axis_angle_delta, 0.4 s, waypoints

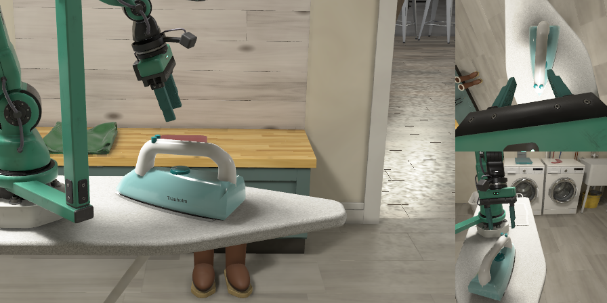R 256 -162 1085, 27 -17 -95, -78 -61 -11, 64. Camera -750 -1281 1475, 69 66 -30, 69 -72 2

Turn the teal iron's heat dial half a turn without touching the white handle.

position: -1.3 -1.4 -1.4; rotation: -0.51 0.86 0.05 1.1
